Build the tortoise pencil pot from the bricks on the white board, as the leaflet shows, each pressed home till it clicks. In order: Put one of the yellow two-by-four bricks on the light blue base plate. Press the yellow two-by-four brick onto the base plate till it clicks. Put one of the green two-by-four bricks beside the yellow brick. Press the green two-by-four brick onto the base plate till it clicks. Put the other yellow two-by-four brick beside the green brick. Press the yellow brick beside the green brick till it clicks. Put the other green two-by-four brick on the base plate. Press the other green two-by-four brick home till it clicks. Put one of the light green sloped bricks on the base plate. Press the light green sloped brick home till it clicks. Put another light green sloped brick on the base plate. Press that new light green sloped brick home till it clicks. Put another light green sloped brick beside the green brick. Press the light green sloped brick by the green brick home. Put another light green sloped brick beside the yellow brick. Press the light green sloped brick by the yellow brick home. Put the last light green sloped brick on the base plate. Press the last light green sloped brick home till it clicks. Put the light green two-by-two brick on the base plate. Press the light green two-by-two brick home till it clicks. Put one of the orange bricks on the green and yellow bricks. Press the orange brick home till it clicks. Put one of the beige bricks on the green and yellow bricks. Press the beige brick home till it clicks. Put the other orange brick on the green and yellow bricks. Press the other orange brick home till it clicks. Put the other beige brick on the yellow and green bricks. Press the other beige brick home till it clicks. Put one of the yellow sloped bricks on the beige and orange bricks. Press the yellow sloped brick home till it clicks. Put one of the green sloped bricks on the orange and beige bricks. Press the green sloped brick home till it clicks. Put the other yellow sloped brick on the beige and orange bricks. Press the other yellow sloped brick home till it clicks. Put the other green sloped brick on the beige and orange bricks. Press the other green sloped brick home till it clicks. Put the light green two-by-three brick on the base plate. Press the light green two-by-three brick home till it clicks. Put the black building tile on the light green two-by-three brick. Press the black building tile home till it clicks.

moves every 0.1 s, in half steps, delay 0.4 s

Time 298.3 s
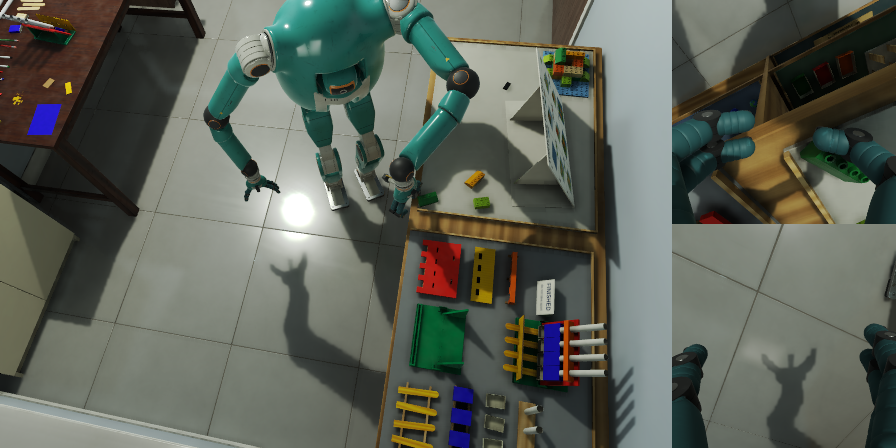C565 R369990513499600500596501529126t500425646i512574647m488574647e358859524 L523877435511599501565492576043t500531630i512471631m488470630e564795488

B500497504
B501496506
B501495508
B501494510
B501494511
B501493512
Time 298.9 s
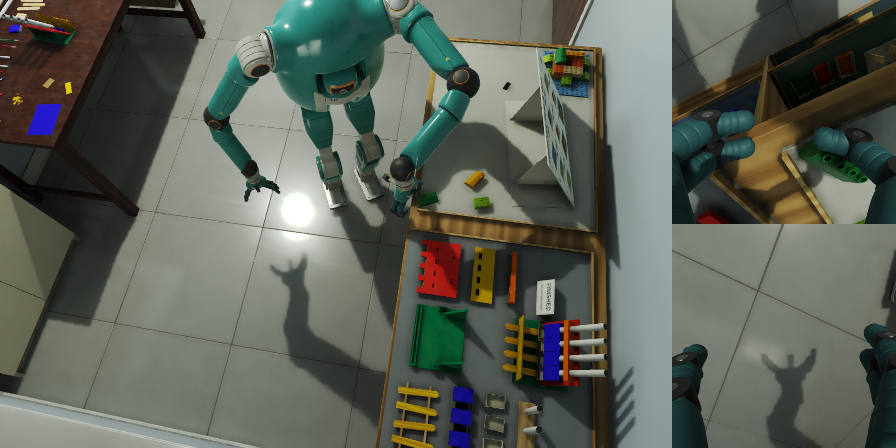C565 R369990512499600500596501529126t500425646i512574647m488574647e358859523 L523877435511599501564492576043t500531630i512471631m488470630e564795488

B501492513
B501491515
B501491516
B501490516
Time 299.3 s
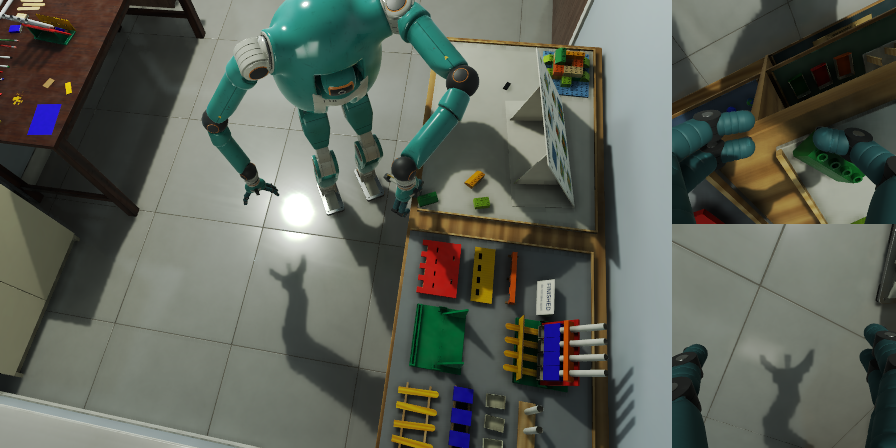C565 R368990508499600500595501532126t500425646i512574647m488574647e357859519 L525877436511599502562492578043t500531630i512471631m488470630e564795490

B502490517
B502490518
B502490518
B501490517
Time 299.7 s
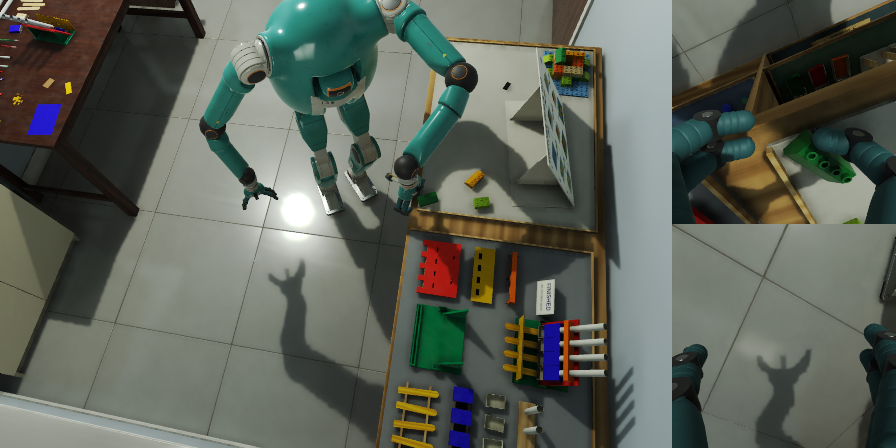C565 R367990503499600500593501536126t500425646i512574647m488574647e355859513 L526877437511599502559492580043t500531630i512471631m488470630e563795493

B501490517
B501490517
B502490517
B502490516
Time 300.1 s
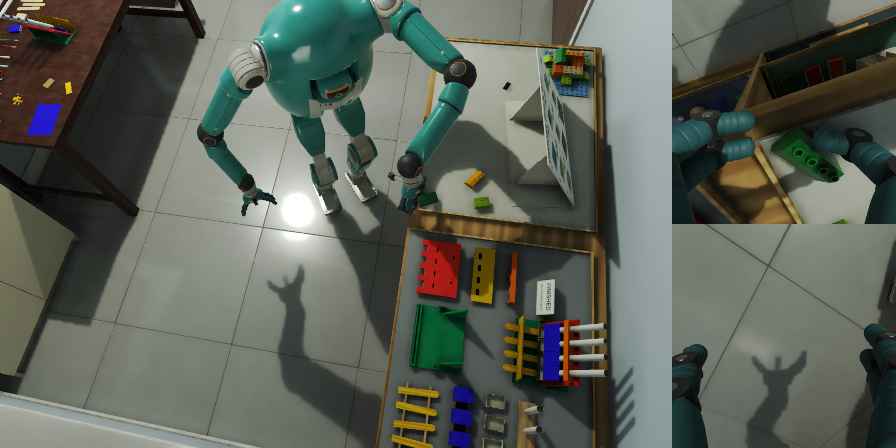C565 R366990496499600500591501541126t500425646i512574647m488574647e354859505 L529877439510599503555492583043t500531630i512471631m488470630e563795496

B501491515
B501492514
B501493512
B501494511
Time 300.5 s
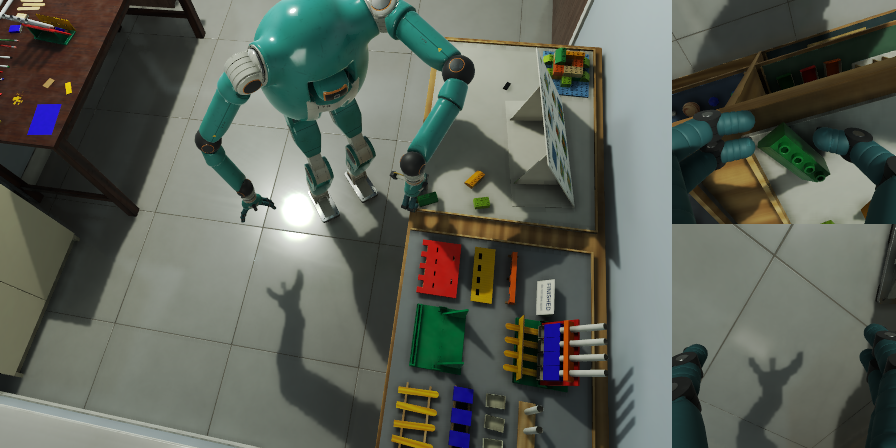C565 R365990489499600500589501546126t500425646i512574647m488574647e353859498 L531877440510599503550492586043t500531630i512471631m488470630e562795499

B501494510
B501495508
B500496506
B500497504
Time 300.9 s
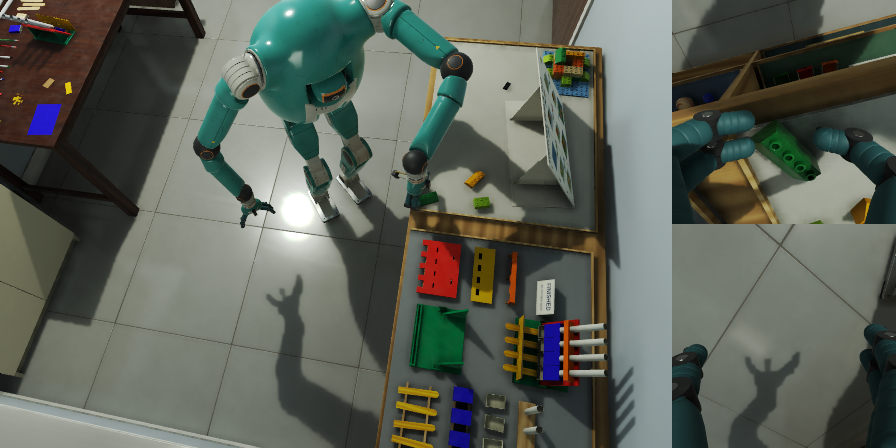C565 R365990483499600500587501549126t500425646i512574647m488574647e352859492 L533877442510599504547492588043t500531630i512471631m488470630e561795502

B500499503
hold
hold
hold
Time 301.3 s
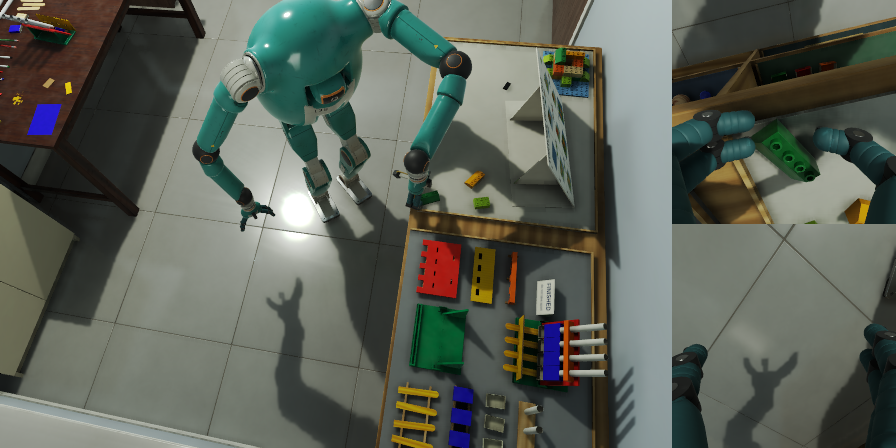C565 R365990480499600500586501551126t500425646i512574647m488574647e352859488 L533877442510599504544492589043t500531630i512471631m488470630e560795504

hold
hold
B500500502
B501500504
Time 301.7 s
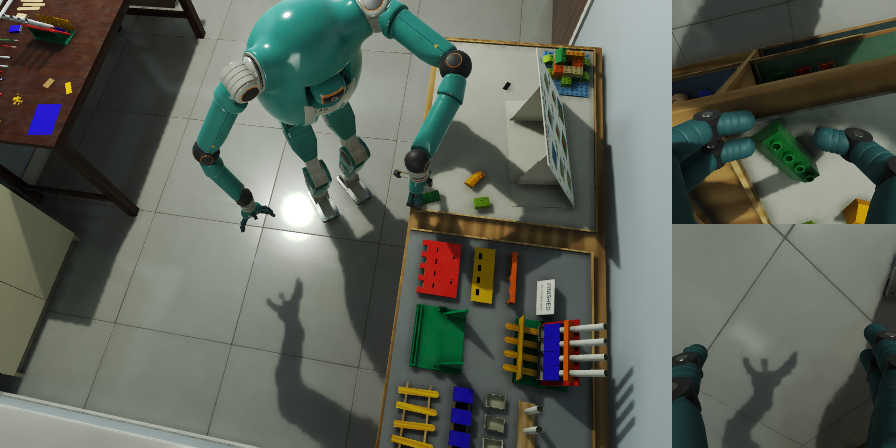C565 R365990479499600500586501552126t500425646i512574647m488574647e352859487 L534877443510599504544492589043t500531630i512471631m488470630e560795504

B502499507
B503499510
B503499512
B504499514
B504499515
